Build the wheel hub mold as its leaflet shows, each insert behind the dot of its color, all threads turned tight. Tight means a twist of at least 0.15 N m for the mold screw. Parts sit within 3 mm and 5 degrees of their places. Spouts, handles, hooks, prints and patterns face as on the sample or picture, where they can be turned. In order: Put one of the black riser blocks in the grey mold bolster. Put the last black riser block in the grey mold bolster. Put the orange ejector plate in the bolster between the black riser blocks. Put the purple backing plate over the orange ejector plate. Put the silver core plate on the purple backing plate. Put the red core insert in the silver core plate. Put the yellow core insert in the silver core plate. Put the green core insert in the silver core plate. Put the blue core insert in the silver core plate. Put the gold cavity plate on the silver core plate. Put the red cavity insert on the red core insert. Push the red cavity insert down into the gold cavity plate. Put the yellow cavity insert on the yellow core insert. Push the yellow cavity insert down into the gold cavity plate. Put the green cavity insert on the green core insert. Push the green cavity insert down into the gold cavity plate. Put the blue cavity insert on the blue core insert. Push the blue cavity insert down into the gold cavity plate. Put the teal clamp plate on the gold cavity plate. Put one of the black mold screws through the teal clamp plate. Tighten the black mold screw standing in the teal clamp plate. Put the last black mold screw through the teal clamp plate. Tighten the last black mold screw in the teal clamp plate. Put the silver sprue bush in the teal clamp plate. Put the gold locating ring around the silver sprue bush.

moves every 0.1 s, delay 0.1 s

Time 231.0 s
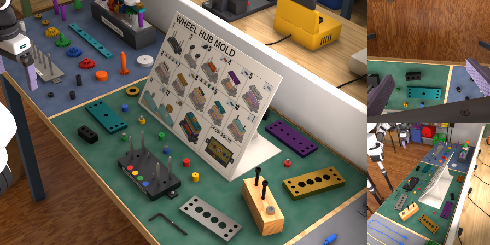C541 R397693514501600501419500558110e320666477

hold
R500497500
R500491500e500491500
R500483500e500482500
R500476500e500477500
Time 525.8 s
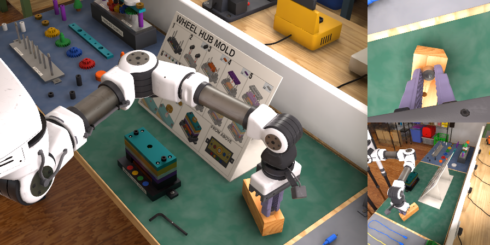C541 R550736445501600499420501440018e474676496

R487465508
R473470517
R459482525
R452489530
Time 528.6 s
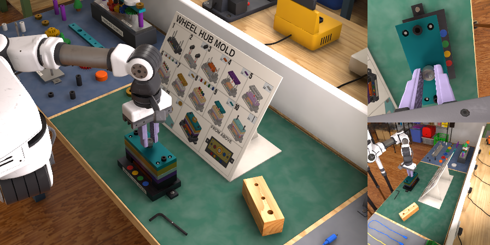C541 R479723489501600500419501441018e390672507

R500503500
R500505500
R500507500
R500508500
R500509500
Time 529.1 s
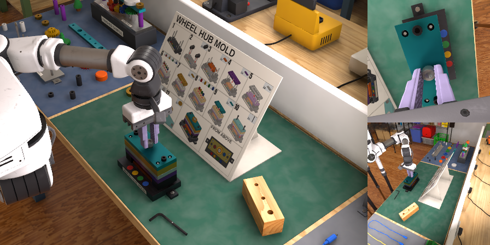C541 R479724489501600500419501441018e390672507

R500509500
hold
hold
R499503500
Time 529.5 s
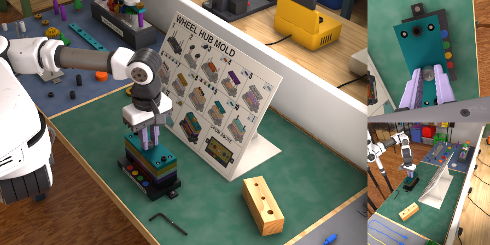C541 R479725489501600500419501441019e390673507

R499501500500500501513
R499500500
hold
hold
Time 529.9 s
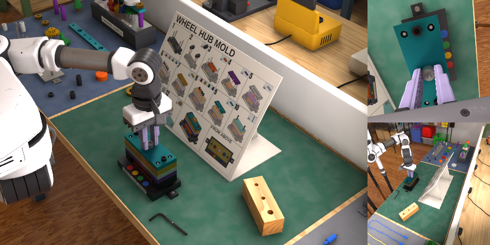C541 R479725489501600500419501441021e390672507

R500499500
R500494501
R500487504500500500526
R497483517
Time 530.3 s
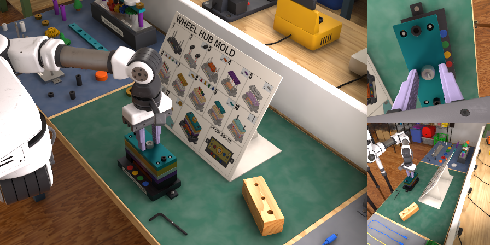C541 R479724489500600500419500441031e390672507

R494482531
R491485543
R489488551
R489491554500500500500
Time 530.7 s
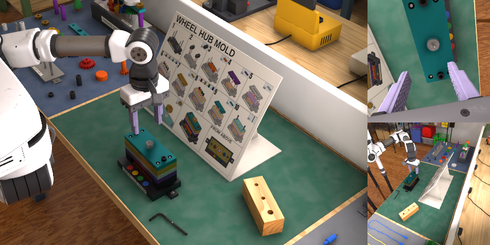C541 R477717501500600500419500441057e386670505

R489492554
R489492554500500500500
R489492554
R489493554e506490501
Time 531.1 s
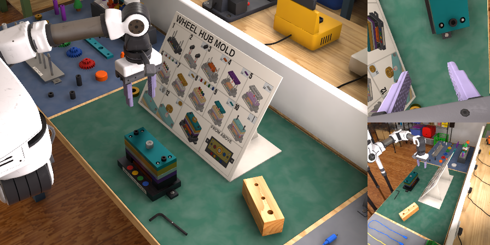C541 R472713524501600499419500441057e384670504

R489494554e508485501
R489499554500499500500e511490503
R490507553
R491519551
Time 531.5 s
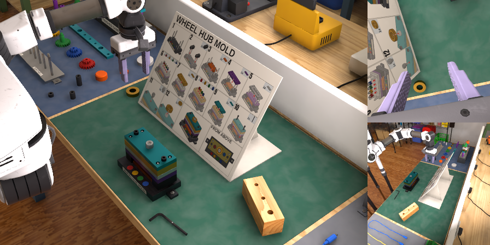C541 R467711547501600499420500441057e388666505

R492529547
R492536543
R493540538
R494541532
